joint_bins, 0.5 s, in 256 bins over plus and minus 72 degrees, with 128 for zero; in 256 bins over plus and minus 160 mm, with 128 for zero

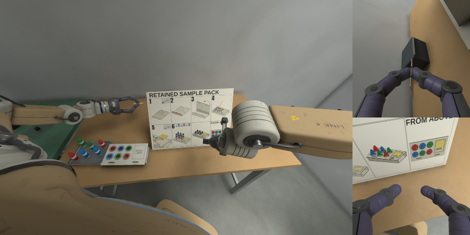R joints 97 -5 -100 99 -78 -29 -93, 421 11 126, 52 15 -84, 28 -96 1, 28, tips 0 -23 146, 0 22 146. L joints 32 84 -73 85 23 29 105, 472 481 143, 83 -48 -27, -44 -27 -86, 0, tips 0 6 145, 0 -5 146. Torso joints 498. Base. Camera 94 40 570, 63 31 -71, 44 -90 0

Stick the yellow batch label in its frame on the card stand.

128 128 128 128 128 128 128 58 128 128 128 128 128 128 108 147 113 167 154 115 116 1 128 127 127 128 130 126 128 128 128 128
